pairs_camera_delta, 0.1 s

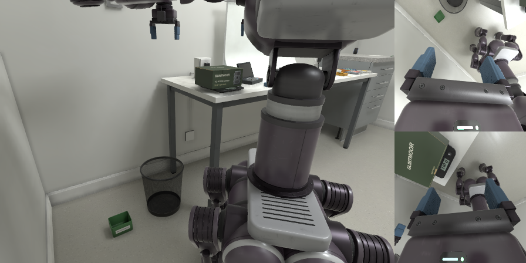R 269 -465 1036, -2 92 39, 98 10 -18, 94. L -139 -412 946, -2 92 39, 98 10 -18, 94. Camera 1000, 2 -92 -39

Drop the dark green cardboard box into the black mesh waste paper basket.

R: position x=+0 y=+0 z=+0 | L: position x=+1 y=+2 z=+1 rotation rx=+0.2 ry=+0.0 rz=-1.2
